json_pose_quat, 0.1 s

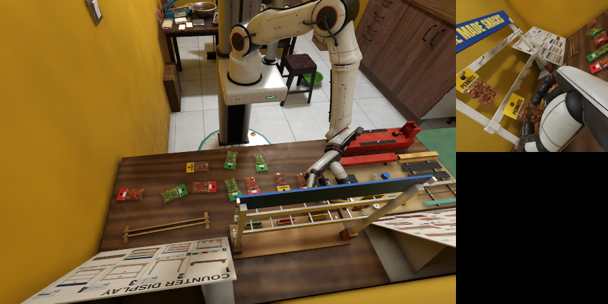R 720 182 123, 98 3 -19, 3 -100 -2, 24, tips 23 34 155, 24 95 156, 9 64 89, -14 60 80, -31 59 73. Base. Camera 940 -200 743, -60 9 -79, 13 99 1
{"arm": {"position": [0.720, 0.182, 0.123], "rotation": [0.015, -0.771, -0.005, -0.636], "gripper": 0.024, "thumb": [0.023, 0.034, 0.155], "index": [0.024, 0.095, 0.156], "middle": [0.009, 0.064, 0.089], "ring": [-0.014, 0.060, 0.080], "little": [-0.031, 0.059, 0.073]}, "base": [0.000, 0.000, 0.000]}

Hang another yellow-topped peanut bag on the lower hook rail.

{"arm": {"position": [0.725, 0.182, 0.121], "rotation": [0.033, -0.773, -0.012, -0.634], "gripper": 0.009, "thumb": [0.024, 0.041, 0.153], "index": [0.024, 0.090, 0.155], "ring": [-0.015, 0.060, 0.080], "little": [-0.030, 0.059, 0.073]}}
